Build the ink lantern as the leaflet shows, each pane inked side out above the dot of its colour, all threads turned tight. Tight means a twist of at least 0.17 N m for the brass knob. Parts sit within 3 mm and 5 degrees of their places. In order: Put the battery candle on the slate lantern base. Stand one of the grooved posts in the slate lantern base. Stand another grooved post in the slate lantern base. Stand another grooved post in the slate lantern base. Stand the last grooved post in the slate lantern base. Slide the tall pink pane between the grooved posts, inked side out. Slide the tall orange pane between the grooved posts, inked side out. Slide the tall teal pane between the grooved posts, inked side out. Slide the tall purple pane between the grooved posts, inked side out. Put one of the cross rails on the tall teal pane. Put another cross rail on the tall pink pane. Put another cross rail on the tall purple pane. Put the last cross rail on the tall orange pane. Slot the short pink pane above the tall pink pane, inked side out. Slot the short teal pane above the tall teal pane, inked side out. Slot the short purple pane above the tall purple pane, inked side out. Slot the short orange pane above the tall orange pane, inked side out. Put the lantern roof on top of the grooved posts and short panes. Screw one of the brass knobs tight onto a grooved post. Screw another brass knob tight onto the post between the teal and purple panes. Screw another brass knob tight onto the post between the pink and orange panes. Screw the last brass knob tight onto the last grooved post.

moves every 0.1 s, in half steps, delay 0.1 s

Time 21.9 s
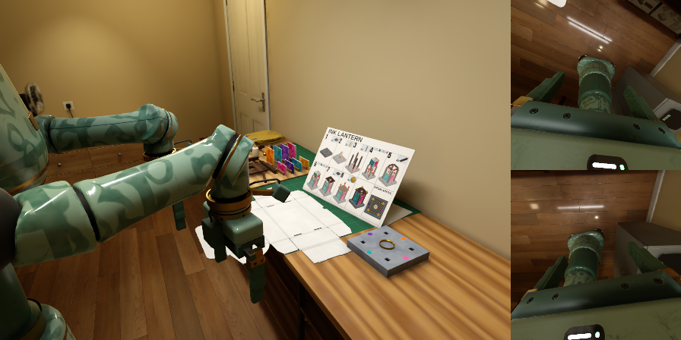C522 R488593358500600500555500417110e435534308 L447594413501600501555500416110e374533405

hold
R501498503
R507492510502498501500
R515482524504496500500e524494504
R525472537505492498500e543490506
R535460550507490499500e557484510
R542448558509486500500e570478516
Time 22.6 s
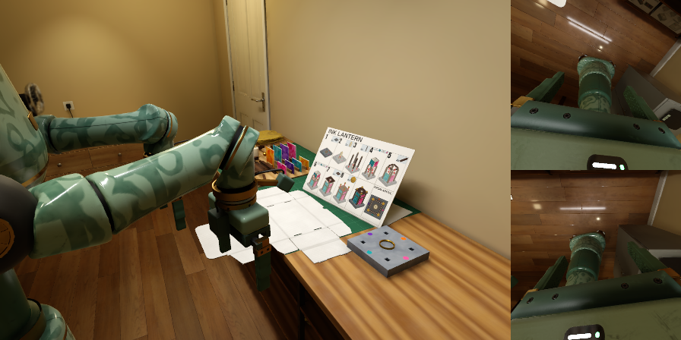C522 R492589364501600503559501419110e443532310 L447594413501600501555500416110e374533405

R551436562509486500500e582468517
R555426557505484498500e593458517
R561416551503486497500e598444515
R565408540501488498500e601432514
R569402526498490499500e602420512
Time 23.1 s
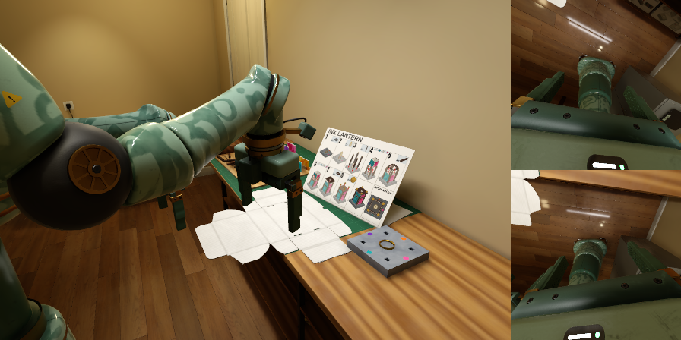C522 R507570379502600508569504428110e468519314 L447594413501600501555500416110e374533405

R574396511496492500500e598408506
R577390495494498499500e591398501
R577386479492504499500e583392495
R576384466491510500500e570390490
R572382456491514500500e559388485 L498498499
